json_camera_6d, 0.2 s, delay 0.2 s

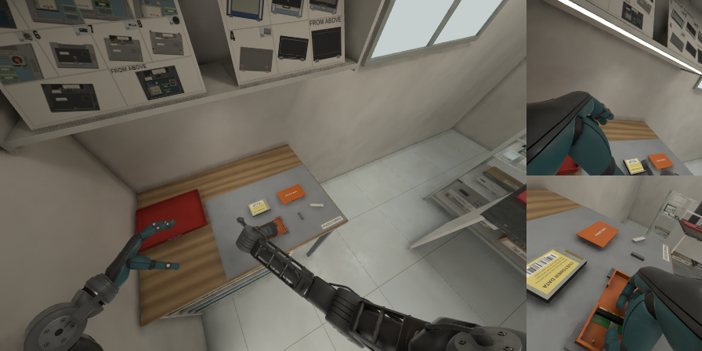R 7 266 830, -15 45 88, 89 -32 32, 18, tips 17 23 106, 17 70 107, 6 43 74, -10 40 66. L -248 186 478, 76 4 65, 35 82 -46, 96, tips 15 12 123, 21 -106 124, 4 -106 125, -13 -107 122. Base. Camera 833, 0 -60 -80
{"right": {"position": [0.007, 0.266, 0.830], "rotation": [-0.429, -0.830, 0.356, 0.891, -0.325, 0.316], "gripper": 0.018, "thumb": [0.017, 0.023, 0.106], "index": [0.017, 0.070, 0.107], "middle": [0.006, 0.043, 0.074], "ring": [-0.010, 0.040, 0.066]}, "left": {"position": [-0.248, 0.186, 0.478], "rotation": [0.549, -0.574, -0.608, 0.345, 0.818, -0.461], "gripper": 0.096, "thumb": [0.015, 0.012, 0.123], "index": [0.021, -0.106, 0.124], "middle": [0.004, -0.106, 0.125], "ring": [-0.013, -0.107, 0.122]}, "base": [0.000, 0.000, 0.000]}

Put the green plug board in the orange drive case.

{"right": {"position": [0.017, 0.265, 0.836], "rotation": [-0.429, -0.830, 0.356, 0.891, -0.325, 0.316], "gripper": 0.018, "thumb": [0.017, 0.024, 0.106], "index": [0.017, 0.070, 0.107], "middle": [0.006, 0.043, 0.074], "ring": [-0.010, 0.040, 0.066]}, "left": {"position": [-0.248, 0.186, 0.478], "rotation": [0.549, -0.574, -0.608, 0.345, 0.818, -0.461], "gripper": 0.096, "thumb": [0.015, 0.012, 0.123], "index": [0.021, -0.106, 0.124], "middle": [0.004, -0.106, 0.125], "ring": [-0.013, -0.107, 0.122]}, "base": [0.000, 0.000, 0.000]}
